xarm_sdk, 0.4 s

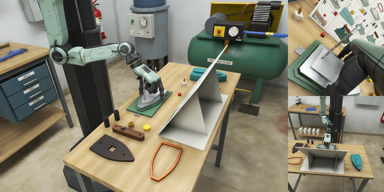R 199 391 852, 7 -5 -100, 54 84 0, 71, tips 20 -5 148, 18 117 149, 8 54 76, -14 52 67. Base. Camera 1120 352 1433, -84 0 -54, 5 100 -7
arm.set_servo_cartesian([198.9, 390.6, 852.0, -179.8, 4.7, 147.5])
arm.set_gripper_position(524)
arm.move_thumb(20.3, -4.8, 148.3)
arm.move_index(18.2, 116.8, 149.3)
arm.move_middle(7.9, 53.9, 75.8)
arm.move_ring(-14.1, 52.1, 67.2)
base.move(0.0, 0.0, 0.0)

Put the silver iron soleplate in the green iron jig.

arm.set_servo_cartesian([198.1, 389.9, 852.9, -179.9, 4.7, 147.4])
arm.set_gripper_position(547)
arm.move_thumb(20.3, -8.0, 148.4)
arm.move_index(18.1, 120.8, 149.0)
arm.move_middle(7.9, 53.1, 76.4)
arm.move_ring(-14.1, 52.2, 67.3)
